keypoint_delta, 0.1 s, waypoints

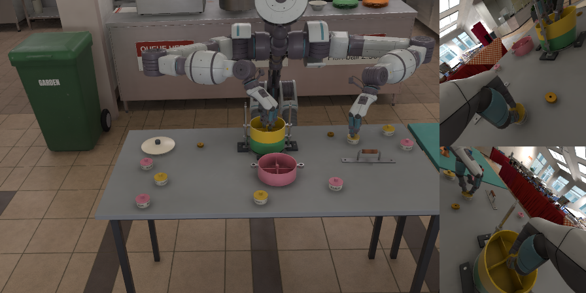R 165 885 1591, 1 100 -3, 63 -3 -77, 0, tips 22 43 153, 25 70 155, 9 55 79. L 545 948 1615, -3 100 -4, 53 5 85, 0, tips 22 -43 153, 24 -72 155, 8 -55 84. Camera 1001, -2 53 85, 100 4 0

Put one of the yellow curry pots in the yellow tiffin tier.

R500500500500499500500499500t501505499i500495498m500499500 L499499500500499496504499504t501492498i502509497m500500497
